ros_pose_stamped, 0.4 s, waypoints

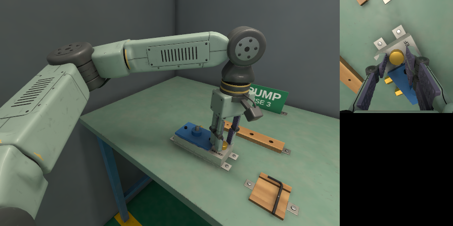R 596 -282 66, 0 0 -100, -43 90 0, 33. Camera 221 -183 373, 85 12 -52, 13 -99 -1
pose: {position: {x: 0.5962, y: -0.2816, z: 0.0656}, orientation: {x: 0.222, y: -0.975, z: 0.001, w: 0.001}}
gripper: {position: 0.0334}

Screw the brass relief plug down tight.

pose: {position: {x: 0.5962, y: -0.2816, z: 0.0656}, orientation: {x: 0.598, y: -0.802, z: 0.000, w: 0.000}}
